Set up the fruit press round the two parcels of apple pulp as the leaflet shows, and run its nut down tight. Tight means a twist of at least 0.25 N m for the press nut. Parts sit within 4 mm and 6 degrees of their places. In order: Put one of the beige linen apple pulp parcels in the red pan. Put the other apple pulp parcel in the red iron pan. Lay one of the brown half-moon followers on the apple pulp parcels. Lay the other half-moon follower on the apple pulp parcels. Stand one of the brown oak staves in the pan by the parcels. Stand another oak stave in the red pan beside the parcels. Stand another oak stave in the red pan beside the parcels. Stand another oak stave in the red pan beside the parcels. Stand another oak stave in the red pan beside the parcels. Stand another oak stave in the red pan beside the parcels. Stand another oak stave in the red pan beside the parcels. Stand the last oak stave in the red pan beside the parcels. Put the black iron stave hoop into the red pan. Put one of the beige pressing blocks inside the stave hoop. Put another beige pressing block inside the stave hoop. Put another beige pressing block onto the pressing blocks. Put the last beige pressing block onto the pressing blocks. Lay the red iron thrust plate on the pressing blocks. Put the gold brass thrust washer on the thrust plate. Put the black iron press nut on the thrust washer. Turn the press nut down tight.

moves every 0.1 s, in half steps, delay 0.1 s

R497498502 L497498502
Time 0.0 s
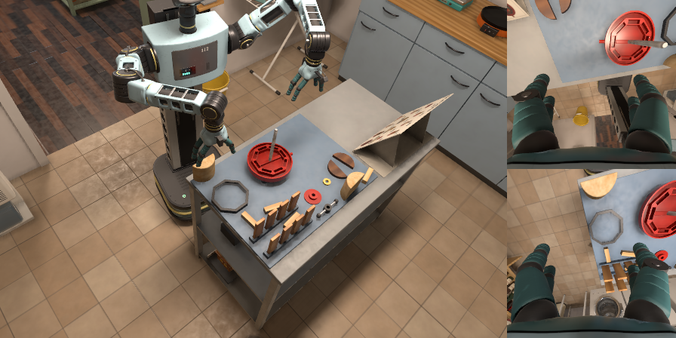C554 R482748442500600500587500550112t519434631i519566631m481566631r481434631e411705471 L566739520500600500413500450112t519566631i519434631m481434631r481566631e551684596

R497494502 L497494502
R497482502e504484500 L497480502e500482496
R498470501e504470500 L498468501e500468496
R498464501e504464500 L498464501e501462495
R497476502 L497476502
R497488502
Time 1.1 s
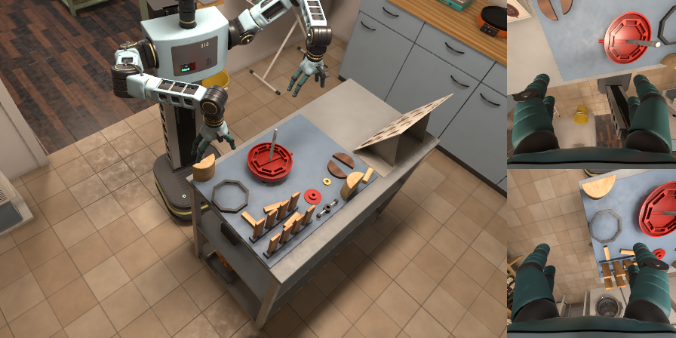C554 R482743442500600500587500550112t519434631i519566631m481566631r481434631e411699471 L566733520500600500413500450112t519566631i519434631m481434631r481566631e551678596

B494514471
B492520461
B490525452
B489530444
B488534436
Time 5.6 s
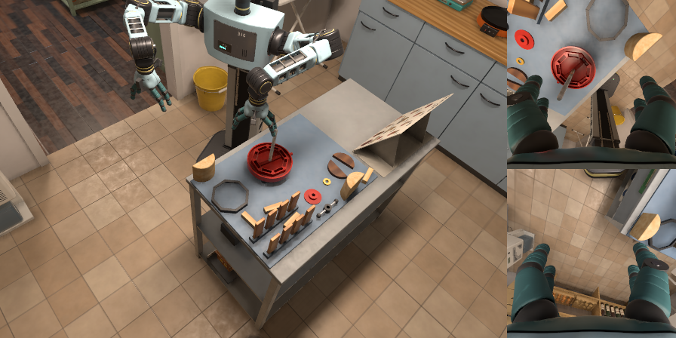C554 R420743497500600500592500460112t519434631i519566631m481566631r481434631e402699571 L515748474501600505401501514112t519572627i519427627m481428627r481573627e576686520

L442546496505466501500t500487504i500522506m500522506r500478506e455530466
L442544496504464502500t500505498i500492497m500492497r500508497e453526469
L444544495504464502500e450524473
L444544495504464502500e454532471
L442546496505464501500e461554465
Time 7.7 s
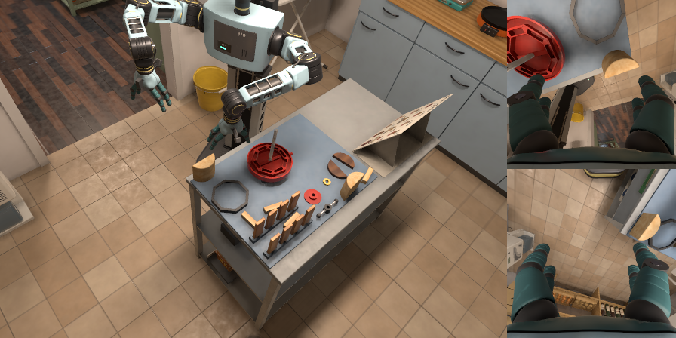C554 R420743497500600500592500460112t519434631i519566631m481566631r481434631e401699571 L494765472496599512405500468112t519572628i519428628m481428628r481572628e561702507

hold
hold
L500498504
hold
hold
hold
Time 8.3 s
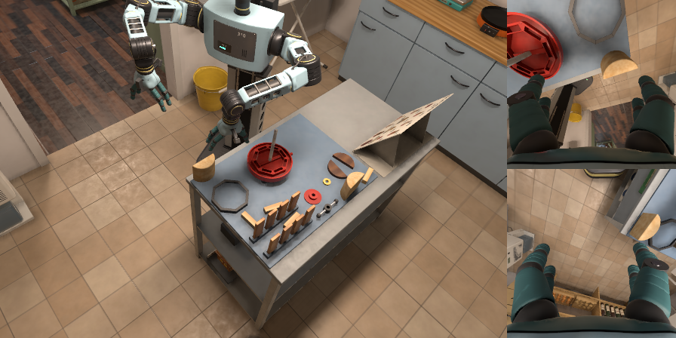C554 R420743497500600500592500460112t519434631i519566631m481566631r481434631e402699571 L493766472496599512406500466112t519572628i519428628m481428628r481572628e560703507

L505480501
L510460501
L523430501500496500500
L536410502500488500500
L556404501500474500500e540472518
L567410501499464498500e551478521
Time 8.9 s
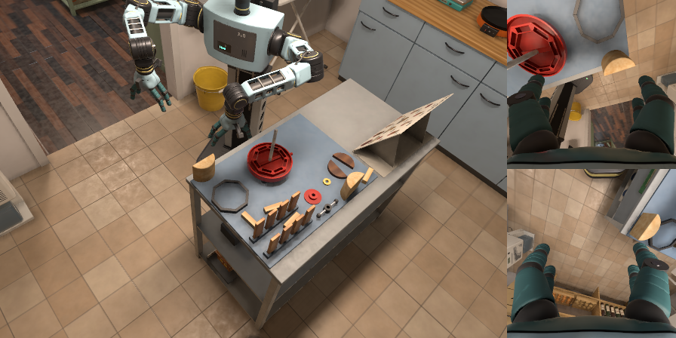C554 R420743497500600500592500460112t519434631i519566631m481566631r481434631e402699571 L496756472495599511407500464112t519572628i519428628m481428628r481572628e563700508

L569430500499460498500e549482521
L557450500499466498500e538486518
L537472500499476498500e522492510
hold
hold
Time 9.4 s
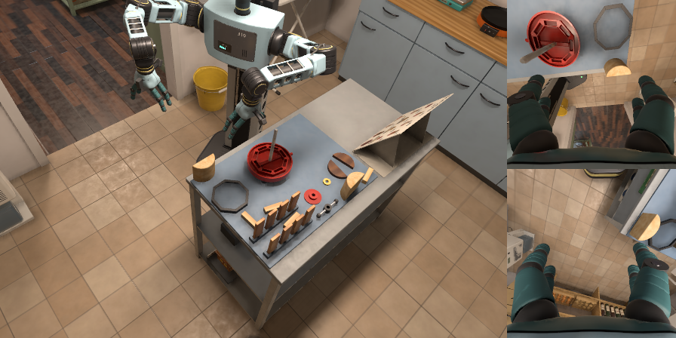C554 R420743497500600500592500460112t519434631i519566631m481566631r481434631e402699571 L508742471493599509418499443112t519572628i519428628m481428628r481572628e573696513

hold
hold
hold
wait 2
L504496502499498498500
L514492497498492497500
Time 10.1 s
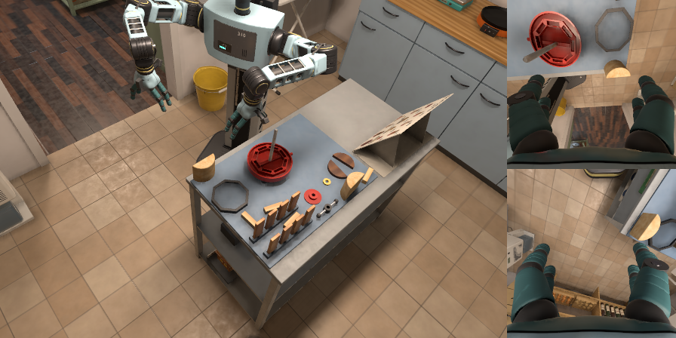C554 R420743497500600500592500460112t519434631i519566631m481566631r481434631e401699571 L509742471493599509419500441112t519572628i519428628m481428628r481572628e573695513

L530482488493484495500
L550472478489474493500e514480517
L571460471484462488500e522472527
L594450467480450486500e529466534
L614440465476440486500e538466543
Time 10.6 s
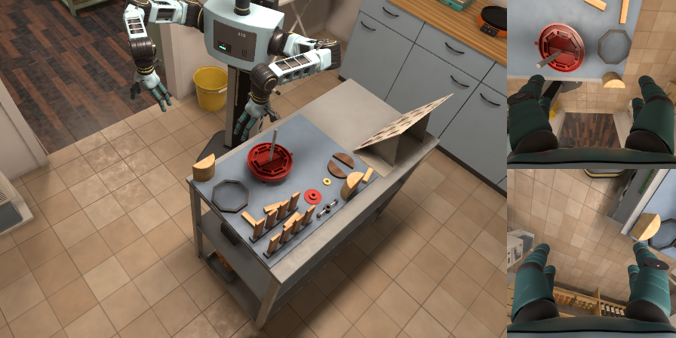C554 R420743497500600500592500460112t519434631i519566631m481566631r481434631e401699571 L518737467497600501431499428112t519572628i519428628m481428628r481572628e576693516

L635432467474430487500e548464551
L654426472471420489500e554468559
L672422482470412492500e559472567
L687426492470404496500e563480574
L696434508470398501500e567490577
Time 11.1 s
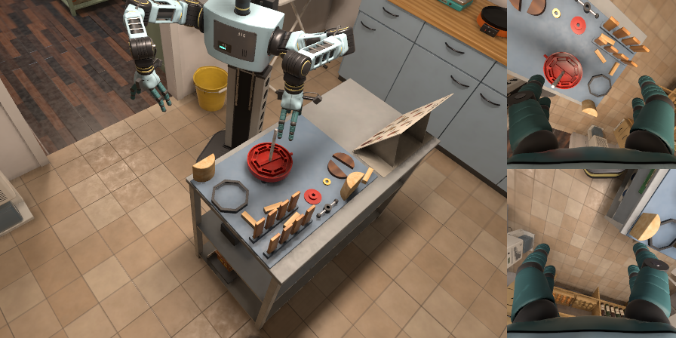C554 R420743497500600500592500460112t519434631i519566631m481566631r481434631e402699571 L549723459508598483478486404112t519572628i519428628m481428628r481572628e588686527

L701446521473394506500e568502579
L698464537476392511500e570516578
L692484547478392515500e566528575
L678506553481394520500e562540568
L658526555485398522500
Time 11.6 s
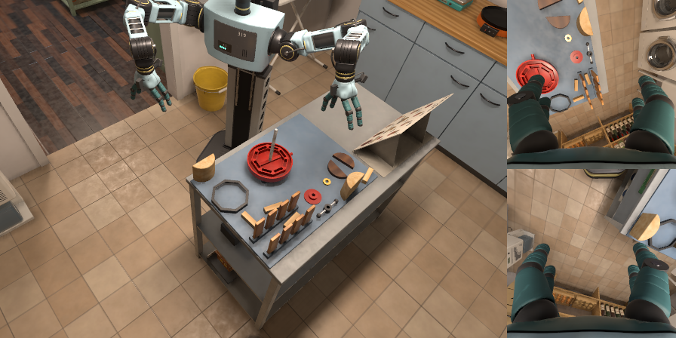C554 R420743497500600500592500460112t519434631i519566631m481566631r481434631e402699571 L590714464516596475552471420112t519572628i519428628m481428628r481572628e604688544

L634546553489402525500
L609560546492408526500e544566537
L584570537496414525500e536570523
L560574528498422524500e529572511
L536574519499430522500e522572499
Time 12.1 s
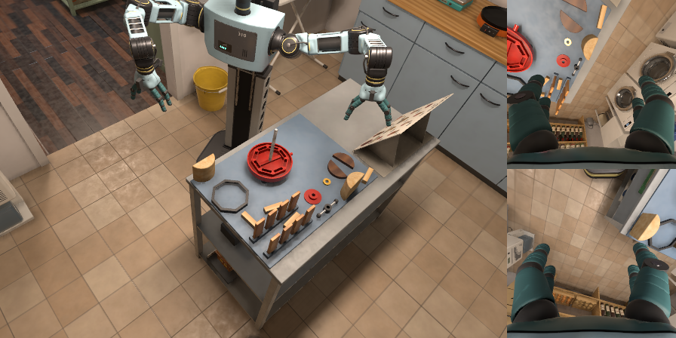C554 R420743497500600500592500460112t519434631i519566631m481566631r481434631e402700571 L616725473512597478595482474112t519572628i519428628m481428628r481572628e615701555

L516570507499438519500e515566489
L502560499500444516500e509562483
L492550493501452513500e503552473
L484540488501458511500e500544475
L480532486500466509500e497534470
